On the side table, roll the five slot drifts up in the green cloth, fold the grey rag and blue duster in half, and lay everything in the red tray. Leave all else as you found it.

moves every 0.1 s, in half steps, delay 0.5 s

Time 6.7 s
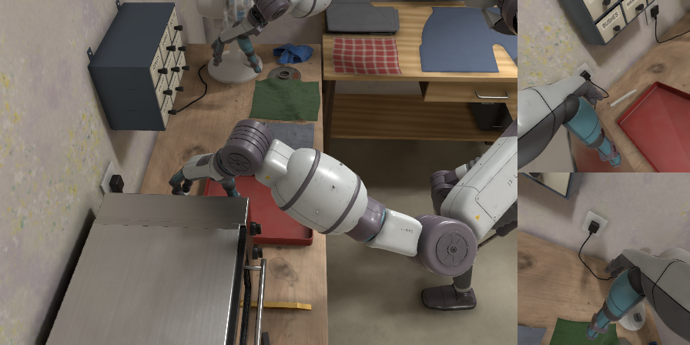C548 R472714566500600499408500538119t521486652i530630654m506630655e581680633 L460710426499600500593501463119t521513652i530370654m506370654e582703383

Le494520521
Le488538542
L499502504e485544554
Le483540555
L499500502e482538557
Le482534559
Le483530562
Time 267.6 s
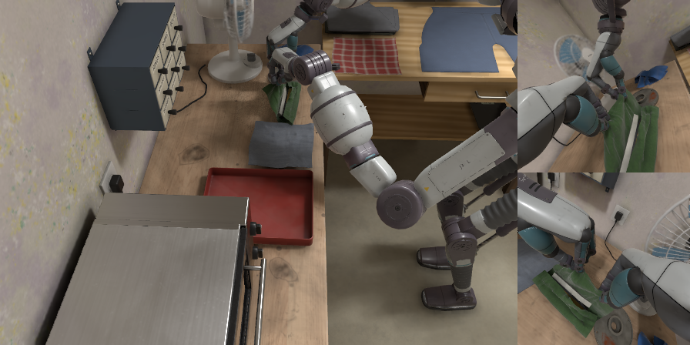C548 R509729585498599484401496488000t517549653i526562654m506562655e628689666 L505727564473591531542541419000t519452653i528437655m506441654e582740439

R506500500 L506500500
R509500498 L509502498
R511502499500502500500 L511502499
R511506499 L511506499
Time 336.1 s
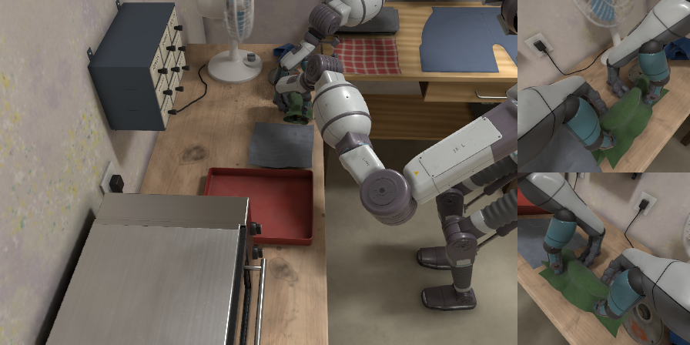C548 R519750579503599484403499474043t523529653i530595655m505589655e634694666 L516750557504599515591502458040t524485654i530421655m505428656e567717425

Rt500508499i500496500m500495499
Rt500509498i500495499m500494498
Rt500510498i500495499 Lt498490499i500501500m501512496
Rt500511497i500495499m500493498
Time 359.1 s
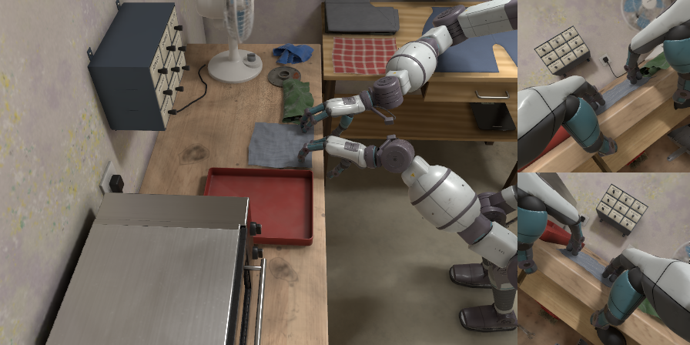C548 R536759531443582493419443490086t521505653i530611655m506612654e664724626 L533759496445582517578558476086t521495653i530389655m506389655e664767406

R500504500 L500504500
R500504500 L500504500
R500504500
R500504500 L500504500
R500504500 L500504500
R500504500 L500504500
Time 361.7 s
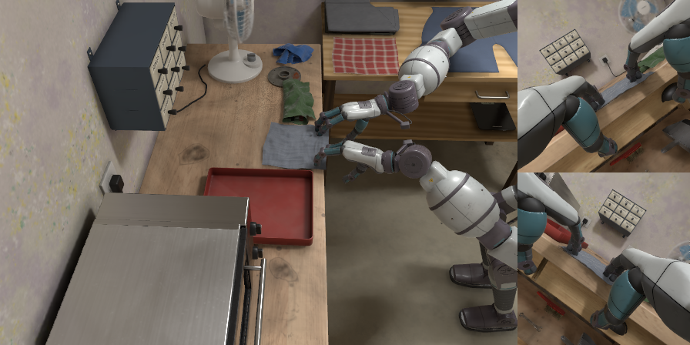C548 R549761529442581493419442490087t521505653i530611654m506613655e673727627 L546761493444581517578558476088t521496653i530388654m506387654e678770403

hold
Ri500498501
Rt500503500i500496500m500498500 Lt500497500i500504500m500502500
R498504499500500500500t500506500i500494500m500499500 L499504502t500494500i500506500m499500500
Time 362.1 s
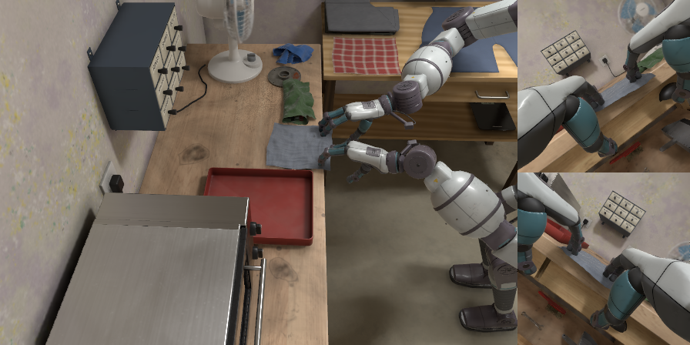C548 R551761528442581493419442490086t521505653i530611654m506611654e674727628 L548761492444581517578558476088t521496653i529388654m506388654e680770402

Rt500506500i500495500m500500501 L499502502
R498502499499500502500t500506500i500494500 L499502502500500500500t500495500i500507500
R498502499499500502500t500505500 L498502501501500502500t500495500
R496498499499500502500t500505500i500495500m500500499 L497498503t500495500i500507500
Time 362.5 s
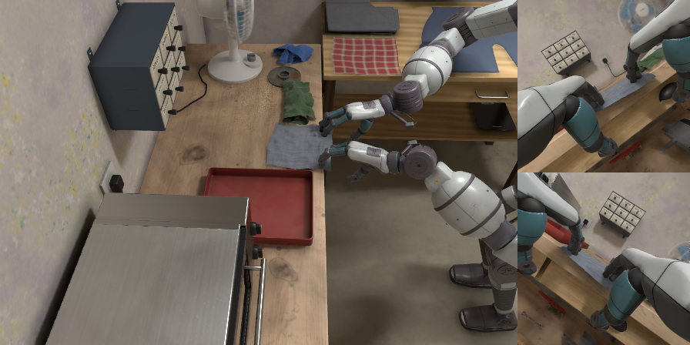C548 R552761528442581493419442490086t521505653i530610655m506612654e674727628 L548761492444581517577559476087t521496653i529389654m506388654e680770402

R494496498499500502500t500504500i500494500m500500499 L495496503499500502500t500496500
R492494498499500502500t500504500i500495500 L493494502499500502500t500496500i500506500
R494492498499500504500t500504500i500495500 L493494502501500502500t500497500i500506500
R494492500i500495500 L495494503501500502500t500497500
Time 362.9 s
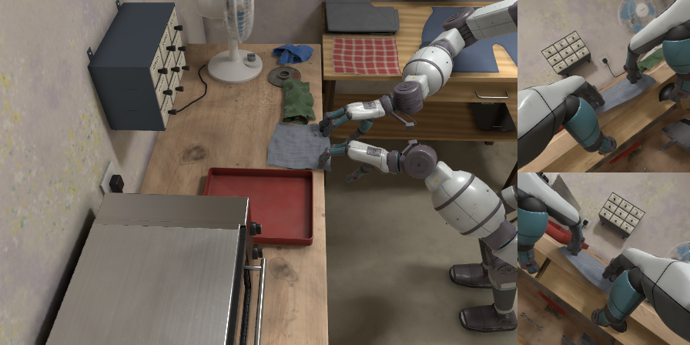C548 R551761528441580493420440490077t521511653i530606654m506611655e675728627 L548761493444581517577559476079t521489653i529392654m505388654e681770403

R496496501499500504500t500503500i500495500 L496496501501500504500t500497500i500505500
R494496500t500503500i500495500 L496496501501500504500t500497500i500505500
R496498499501500504500t500503500i500495500 L496498501t500497500
R494496498t500503500i500495500 L495498503501500502500t500497500i500504500
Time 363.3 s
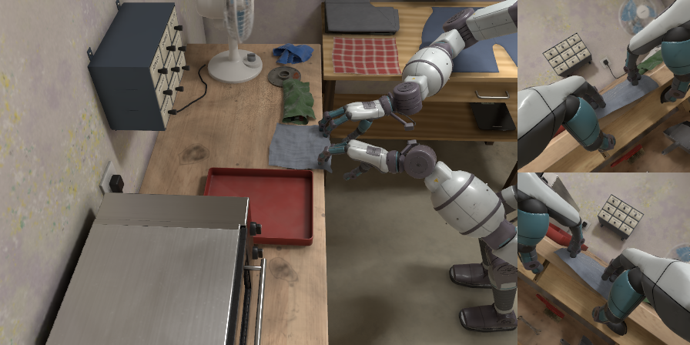C548 R550760528440579492421439490068t521517653i530600654m506611654e675728627 L547760493442580518576561477071t521484653i529399654m505388654e680770404

R496500499499500504500i500495500 L496498501501500504500t500497500i500504500
R494498500499500504500t500502500i500495500 L496498501501500504500
R496498499t500503500i500495500 L496496501t500497500i501504500
R496496499499500504500i500495500 L496496501501500502500
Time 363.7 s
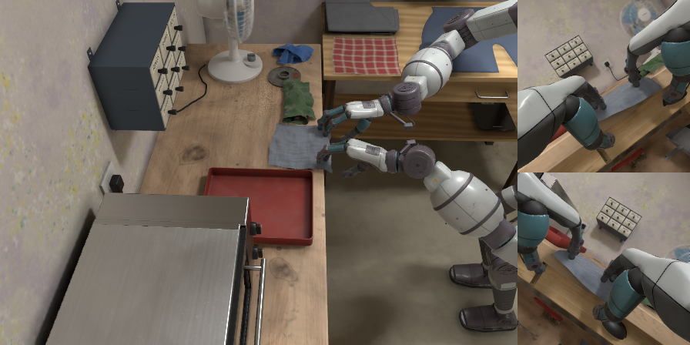C548 R549758528438578492423437491062t522520653i530594654m506611654e675729626 L546759494440578518574563477064t521481653i529406654m505388654e680770404

R496496499499500504500t500503500i500495500 L494496500501500504500t500498500i500503500
R496498501499500504500i500495500 L496498501501500504500t500498500i500503500
R494496498499500504500t500502500i500495500 L496496501501500504500t500498500i500503500
R496498499501500504500t500502500i500495500 L496498501501500502500t500497500i500503500
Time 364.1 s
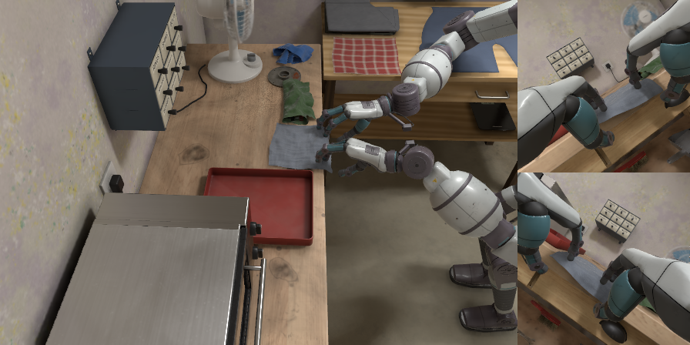C548 R548758528436576492425435491056t522523653i530587654m506611654e675730626 L545758494438576519573565477059t522478653i529410654m505388654e680770405

R496496499t500503500i500495500e496498499 L495496503501500502500i500503500
R496496499499500504500i500495500e496498499 L495496503501500504500t500497500i500503500
R494496498t500503500i500495500 L496496501501500504500i500503500
R496498499499500504500i500495500 L498498501501500502500t500498500i500503500
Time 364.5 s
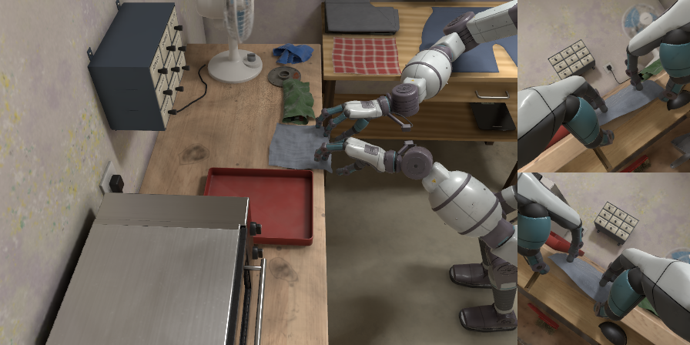C548 R547757528434574492426433491050t522526653i530581655m506611654e676731625 L544758494436575519571567478054t522475653i530414654m505388654e681771406

R496496499t499503500i500495500 L496498501501500502500t500498500i500503500
R496498499t499503500i500495500 L496498501t499497500i500503500
R494496500t500503500i500495500 L496496501i500503500
Rt500503500i500495500 L495496503t500497500i500503500
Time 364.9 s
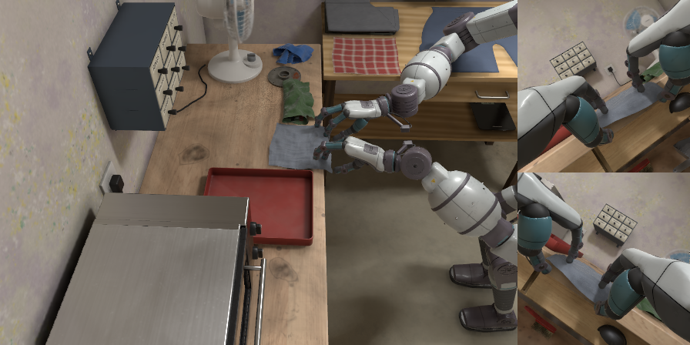C548 R546756527432572492428431491044t522528653i530575655m506611654e675731625 L543757495435573520570568478050t522472653i530418654m505388654e681771407

R496498501t500503500 L495498503t500497500i500503500
R496498499t500503500 L498498501i500503500
Rt500503500 Lt500497500i500504500
Rt500503500 Lt500497500
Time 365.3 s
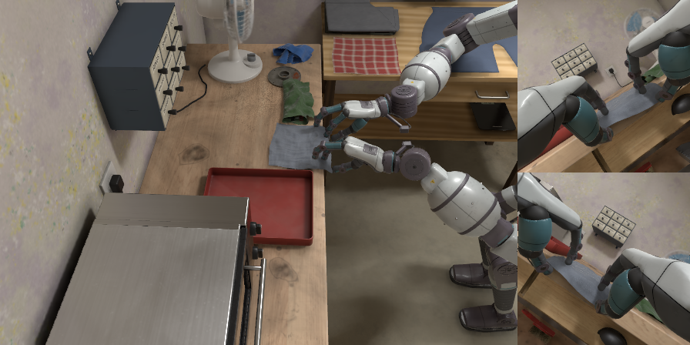C548 R545756527431571491429430491038t521532653i530569655m506611654e675731624 L542756495434572521569570479045t521470653i530422654m505388654e681771407

Rt500503500 Li500504500
Rt500503500 Lt500498500i500504500
Rt500503500 Lt500498500i500504500
Rt500503500 Lt500498500i500504500
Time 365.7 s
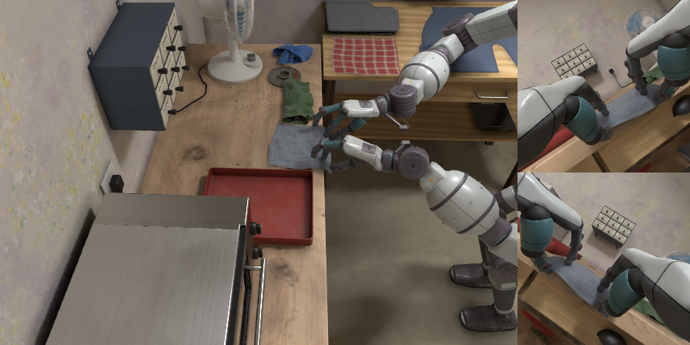C548 R544755527431571491429430491032t522535653i530565655m506611654e674731624 L541755495434572521569570479040t521467653i530425654m505388654e680771408

Rt500503500 Lt500497500i500504500
Rt500503500 Li500504500
Rt499503500 Lt500497500i500505500
Rt499503500 Lt499497500i500505500
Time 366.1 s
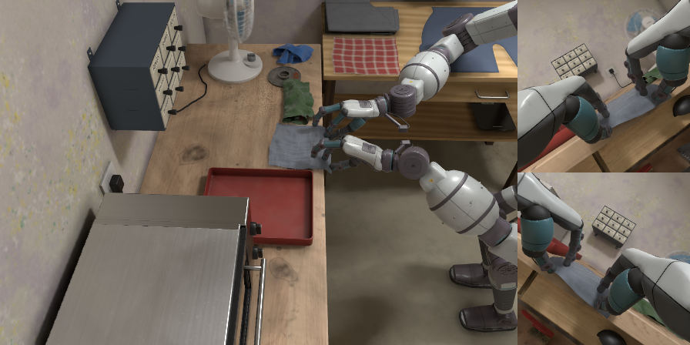C548 R544755527431571491429430491029t522539653i530565655m506611654e674731624 L541755495434572521569570479035t522464653i530430654m505388654e680771408

Rt500503500
Rt500503500 Lt500497500
Rt500503500 Lt500497500
Rt500503500 Lt500497500
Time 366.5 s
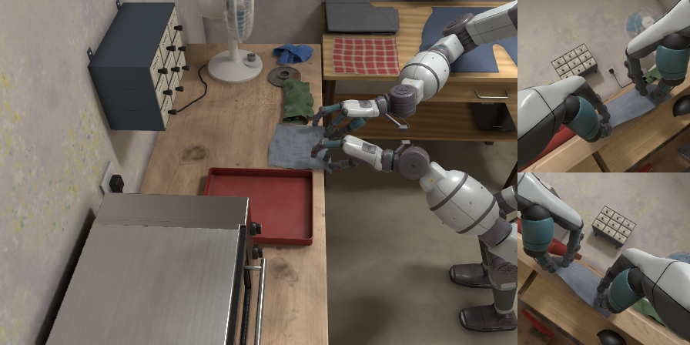C548 R544755527431571491429430491025t522542653i530565655m506611654e674731624 L541755495434572521569570479029t522461653i530435655m505388654e680771408

Rt500503500 Lt500497500
Rt500503500 Lt500497500
Rt500503500 Lt500496500
Rt500502500i500499500 Lt500496500
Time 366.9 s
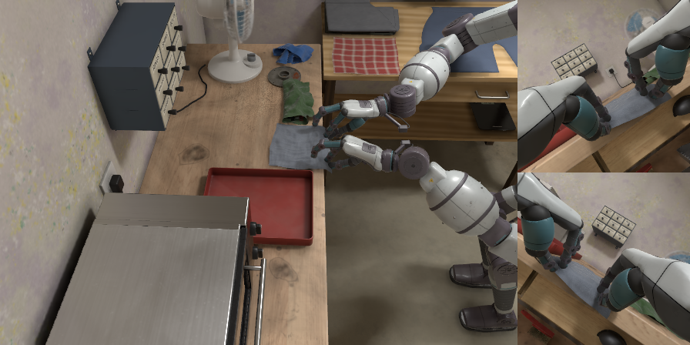C548 R544755527431571491429430491022t521545653i530565655m506611654e674731624 L541755495434572521569570479025t521458653i530439654m505388654e680771408

Rt500504498i500495498m500497500 Lt500496500
Rt500501499i500499499m500498500 Lt500495499
Rt500502500m500496501 Lt500494499
Rm500495500
Ri500499500m500495500
Rm500495500 Lt500494499
Rm500495500 Li500505498m500501500
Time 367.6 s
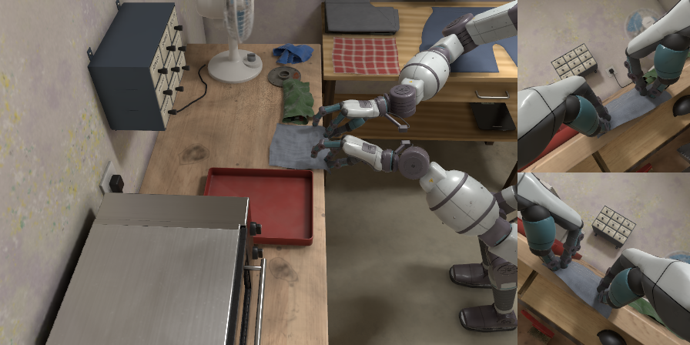C548 R544755527431571491429430491017t521549653i530564655m506610654e674731624 L541755495434572521569570479020t521453654i530437655m505388654e680771408

Rm500495500 Lt502487496i499511496m501504500
Rm500495500 Lt503479492i499516494m501507500
Rm500495500 Lt503477491i498517493m500507500
Rm500495500 Lt503478491m500506499
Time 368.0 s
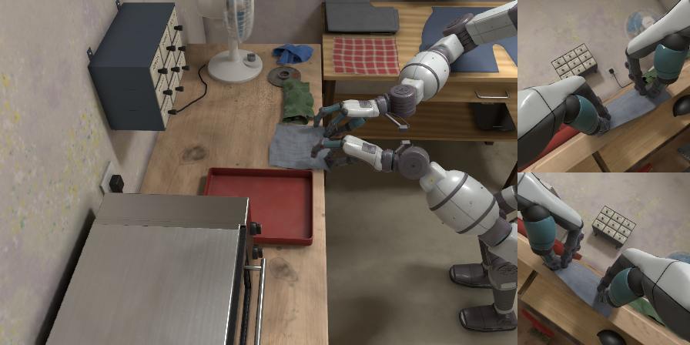C548 R544755527431571491429430491014t521550654i530566655m506604654e674731624 L541755495434572521569570479019t521451654i530436655m505388654e680771408

Rm500495500
Rm500495500 Lt505478492
Rm500495500 Lm500501500
Rm500495500
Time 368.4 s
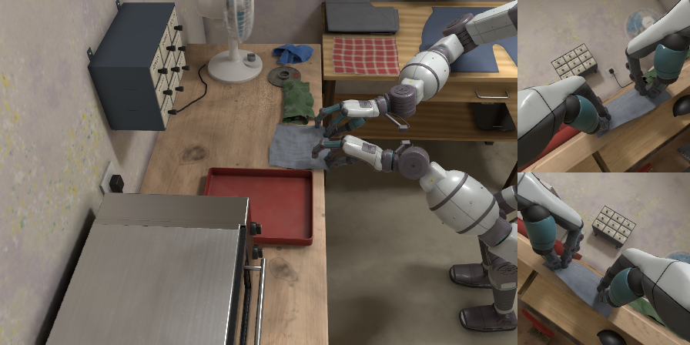C548 R544755527431571491429430491011t521550654i530566655m506598654e674731624 L541755495434572521569570479012t520447653i530437655m506394654e680771408

Rm500495500
Rm500495500
Rm500495500
Rt500494499i500507500m500486500 Li502518493
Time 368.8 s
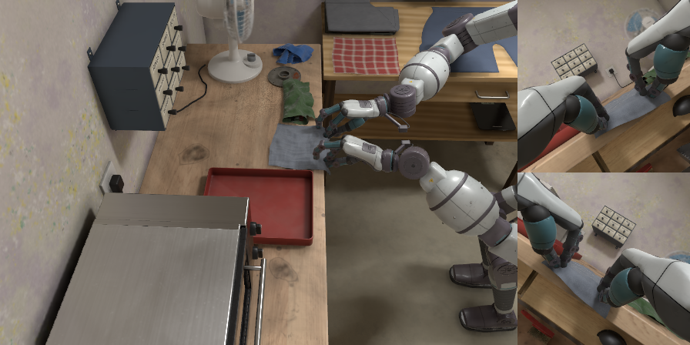C548 R544755527431571491429430491008t521550654i530566655m506591654e674731624 L541755495434572521569570479010t517446653i527436655m506397654e680771408

Rt500491499i500513501m500491500 Lt506492496i503508497m500502500
R499502502499500502500t500488500i500513500m500498500 L500502500499500502500t504515501i502487501m500505501
Rt500488501i500511500m500506500 L500502500501500502500t504528501i501473500m500506501
Rt500488500i500509499m500510500 L501504498501500502500t503525501
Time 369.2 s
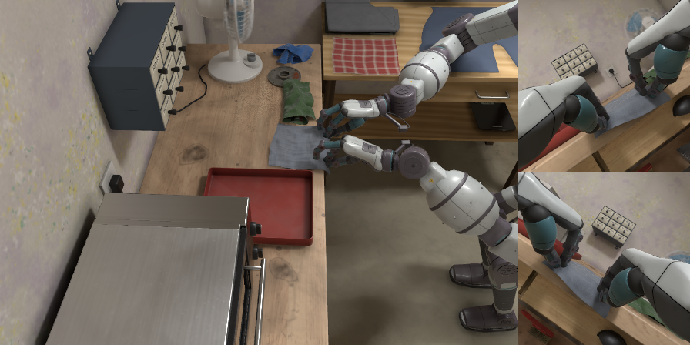C548 R544755527431571491429430491005t521550654i530566655m506585654e674731624 L541755495434572521569570479009t517446653i527436655m506398654e680771408

R502502501501500502500t500488500i500510500m500511500 Lt500521500i500481499
R502504501t500488500i500511500m500511500 L503504497501500502500i500491499m500501500
R501506502499500502500t500490500i500510500m500509500 L503504497501500504500
R501504502499500504500m500506500 L502506499501500504500
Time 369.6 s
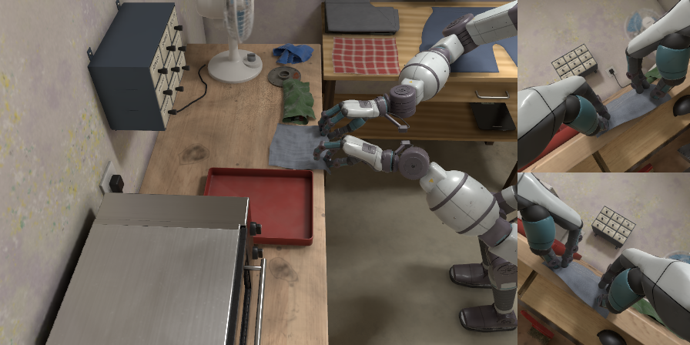C548 R544755527430571491430429492020t521538653i530579655m506579655e675732624 L541756495433571521568570479025t521458653i529425656m506402654e681771408

R501506502499500504500 L501504498501498504500
R500506500499500504500 L503504497501498504500
R500504500 L501506496501500504500
R502504501499500504500 L499508496
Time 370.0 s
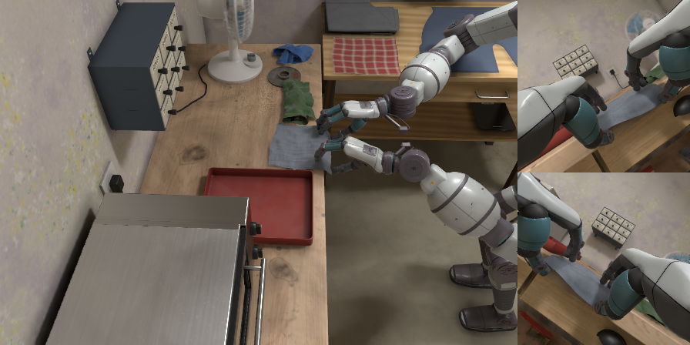C548 R544756527429570491431429491048t521524653i530593655m506592655e676732624 L542756494431570521567572479053t521478653i530405655m506404655e683771408

R502506501 L495508496501500502500
R502508501 L493508496
R499508502 L491506495
R498508501 L489506493
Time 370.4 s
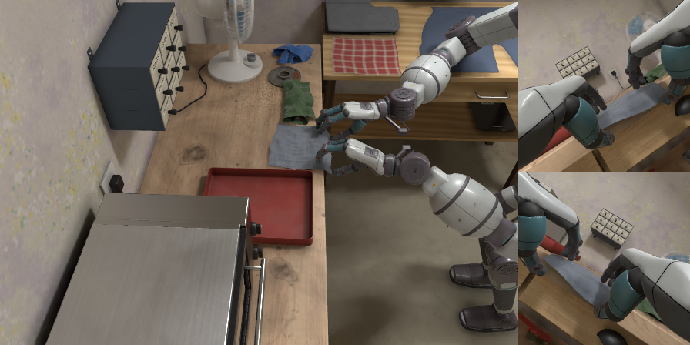C548 R544757528427568491432427492053t521521653i530595655m506595655e677734623 L542757494429567521564574480054t521479653i530405655m506404655e686772410

R498508499 L491506495
R498506499 L493504496
R500506500
L497502497
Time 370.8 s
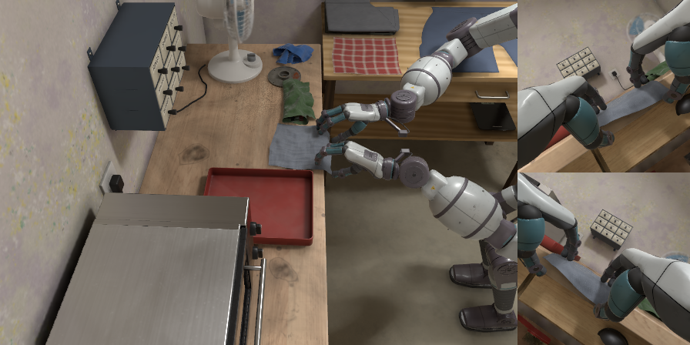C548 R544758528426567491433426492053t521521653i530595655m506595655e679735622 L541759493429566522564575481054t521479653i530405655m506404655e686772410

L498502499
hold
hold
hold
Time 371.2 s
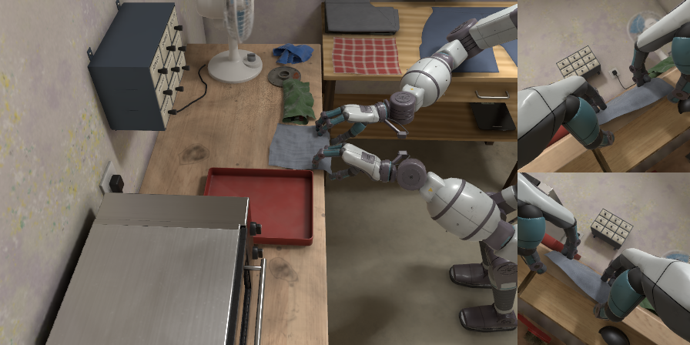C548 R544760528426567491433426492053t521521653i530595655m506595655e679735622 L539760492429567522564575481054t521479653i530405655m506404655e685772410

hold
R500502500
R500504500
R500506500
hold
R500504500
R498504499i500499500
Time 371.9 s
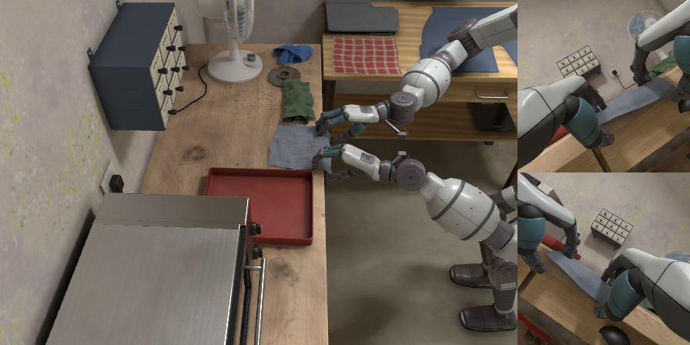C548 R544760528426567491433426492053t521521653i530595655m506595655e679736622 L539760492429567522564575481054t521479653i530405655m506404655e685772410

R496504501500500500500
R494504500
R491504502m500499500
R487504503i499498500m500498500
R487504503
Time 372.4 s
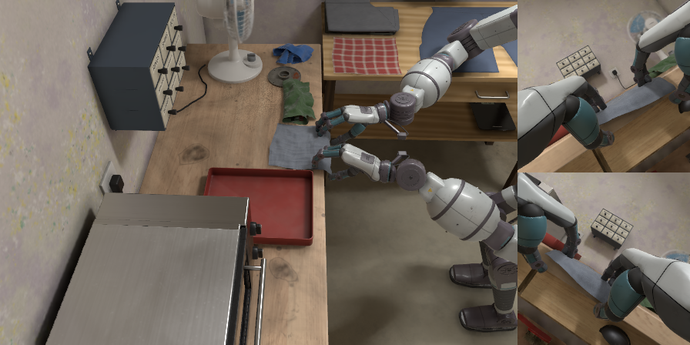C548 R544760528426567491434426492054t521521653i530596655m506596655e679736621 L539760492429566522564575481054t521479653i530405655m506404655e685772410

R489504501
R491504502i500498499m500498499
hold
R496504501
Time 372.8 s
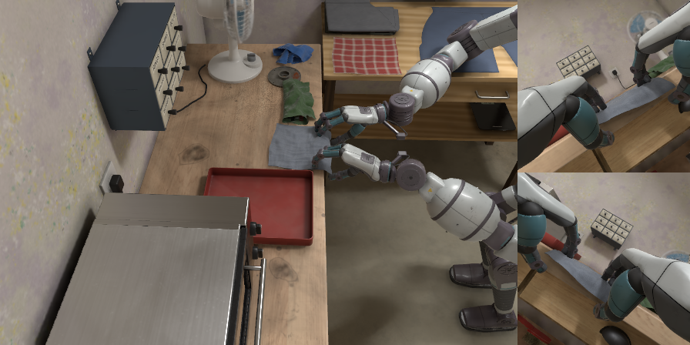C548 R543760528426566491434425492054t521521653i530596655m506596655e679736621 L539760492429567522564575481054t521479653i530405655m506404655e685772410

hold
hold
R498502501m500499501 L498498501
R496500501500500500500i501499501 L495496503
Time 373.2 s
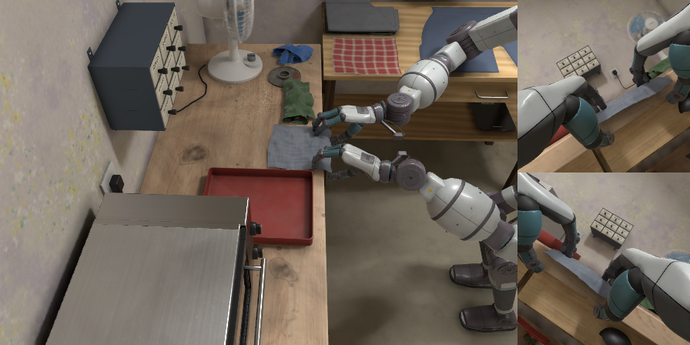C548 R541760528426566491434425492053t521521653i529595654m506595654e678737620 L539760492429566522564575481054t521479653i530405655m506404655e685772410

R493496502 L492496506
R493492502i500500501 L492494508
R493488502 L491492510e485500502
R495486503501500502500i500501500m500501500 L492490508499500502500e487500501
R499486502 L494488507
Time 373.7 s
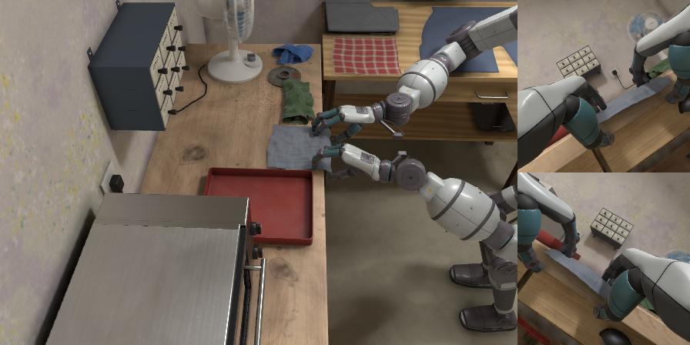C548 R541760528426566491434425492053t521521653i530594654m506595655e678737620 L538759492428566522564575481054t521479653i530405655m506404655e685772410

R502486501500500500500 L498486506
R502486499 L501486502
R502488499 L504486499
R502486501 L504486499
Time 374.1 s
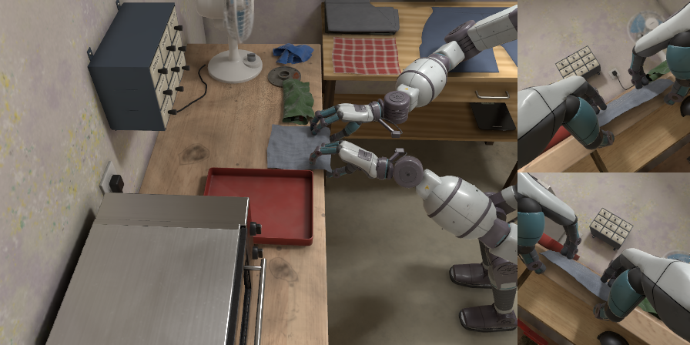C548 R539758529425566491435425492053t521521653i530595655m506594655e677736621 L537758494428566522563575481054t521479653i530405655m506404655e682772411

R502486501 L502486501
R498486499 L498486501
R496488501 L496486501
R494490500 L496488499
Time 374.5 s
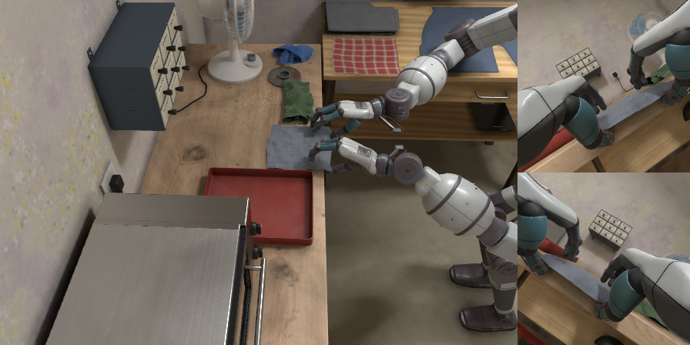C548 R540755529425566491435425492053t521521653i530595655m506595655e676735621 L537755495428566522563575481054t521479653i530405655m506404655e681772411

R496492501 L496492499
Re493494502
L498498499
hold
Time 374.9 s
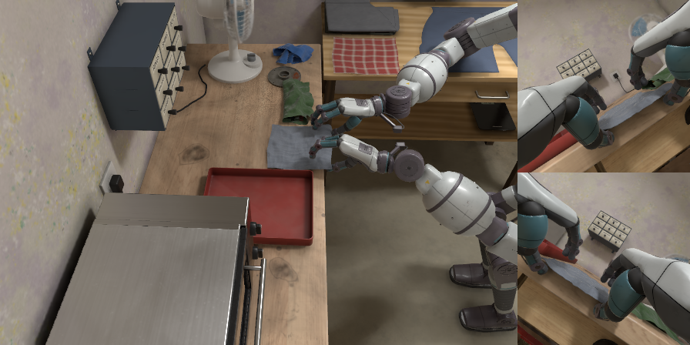C548 R539752529425566491435425492053t521521653i530595655m506595655e676734622 L537752495428566522563575481054t521479653i530405655m506404655e679771410

hold
Rt500501500i500498500m500498500 L502502501502500501500t500497500i500501500m500501500
R502500499t500505500i500494500m500495500 L502504499t500493500i500505500m500505500
R504502499m500495500 L502504499501502498500
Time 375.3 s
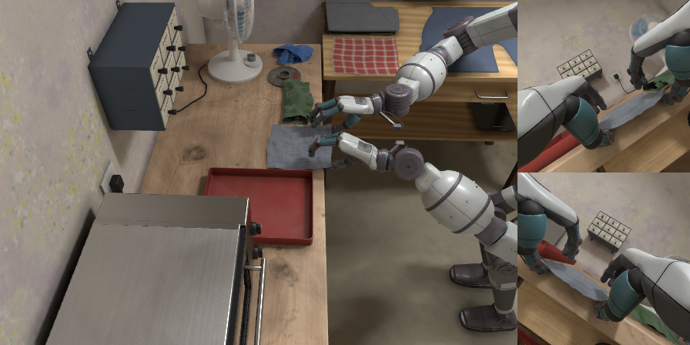C548 R539751529425566491435425492053t521521653i530595655m506595655e675733623 L536751495428566522563575481054t521479653i530405655m506404655e678771410

R504504501499500498500t500505500i500494500m500495500 L502504499t500495500i500505500m500505500
R502504501t500504500i500494500m500495500 L502504499499500498500t500496500i500505500m500505500
R502504501501500498500t500504500i500494500m500495500 L504506499t500496500i500505500m500505500
R504504501t500504500i500494500m500494500 L502502499501500498500t500496500i500505500m500505500
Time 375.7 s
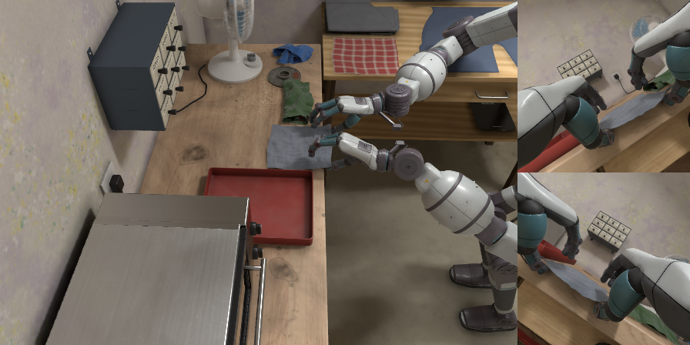C548 R539751529425566491435425492050t521522653i530593655m506593655e675733623 L536751495428566522563575481050t521476653i530406655m506406655e679771410

R504504501501500498500t500504500i500494500m500494500 L502504499501500498500t500496500i500505500m500505500
R504504501t500505500i500494500m500494500 L502502499t500496500i500505500m500505500
R504504501501500498500t500505500i500493500m500494500 L504504499499500498500t500495500i500505500m500505500
R504504501501500498500t500505500i500493500m500494500 L504504499t500495500i500506500m500505500
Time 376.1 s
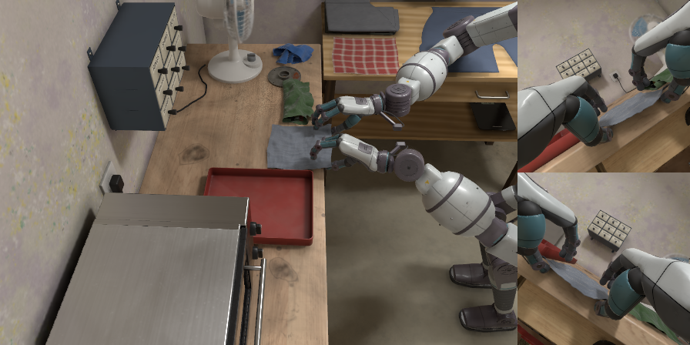C548 R540752529426567491434426492037t521528653i530585655m506586655e675733623 L537752494429567522564574480037t521470653i529413655m506413655e679771409

R502502501501500498500t500505500i500493500m500494500 L502504499t500495500i500506500m500505500
R502502501501500498500t500505500i500493500m500494500 L502504499501500498500t500495500i500506500m500505500
R504502501501500498500t500505500i500493500m500494500 L502504499499500498500t500495500i500506500m500505500
R504504501501500498500t500505500i500493500m500494500 L504504499499500498500t500495500i500506500m500505500
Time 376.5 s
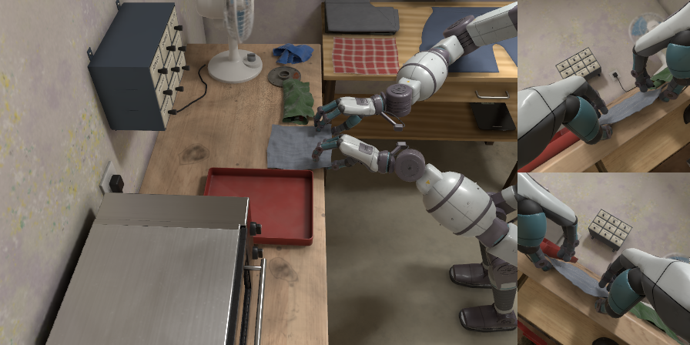C548 R541753529427568491433426492024t521533653i530577655m506579655e675733623 L538753494430568522565573480026t521465653i529419655m506419655e679771408

R504504501501500498500t500506500i500492499m500494500 Lt500495500i500506500m500505500
R504504501501500498500t500506500m500494500 L504502499501500498500t500495500i500506500m500505500
R504504499499500498500t500506500m500494500 L504504499t500495500i500506500m500505500
Rt500506499m500495499 L502504501499500498500t500494500i500507500m500505500
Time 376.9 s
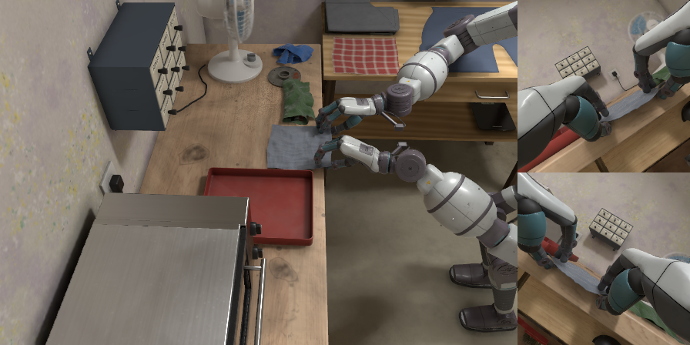C548 R541754529428569491432427491010t522539653i530569655m506571655e675732624 L538754494431569522566573480013t522459654i529427655m506425655e679771408

R502504501501500496500t500507499m500495499 L502502501t500494500i500506499m500505500
Rt500507499m500498498 L500498500t500493499m500506499
R500504500t501509497i499492497m500494497 L500500500501500498500t500494498i500506498m500501499
Rt502517494i499487495m501491496 Lt501487495i500511496m500503498
